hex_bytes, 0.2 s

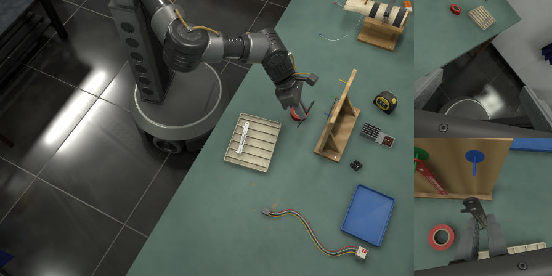R 237 1065 679, 45 84 -29, -27 -18 -95, 13. L 129 898 1333, -16 55 -82, -93 -37 -7, 110. Base. Camera 1223, -5 87 49, 100 6 0

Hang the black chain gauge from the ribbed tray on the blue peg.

8137B58A38158F597AFFF800800800800800800000800800800
